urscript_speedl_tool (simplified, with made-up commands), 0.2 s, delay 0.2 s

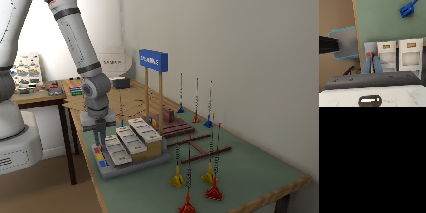R -220 376 716, -11 97 22, 90 0 43, 9. Base. Camera 431, 0 33 95, 100 1 0

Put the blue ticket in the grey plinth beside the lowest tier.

speedl(in_tool([0.169, 0.066, -0.082, 0.00, 0.00, 0.00]), a=5)
rq_move(233)
set_base([0.000, 0.000, 0.00])
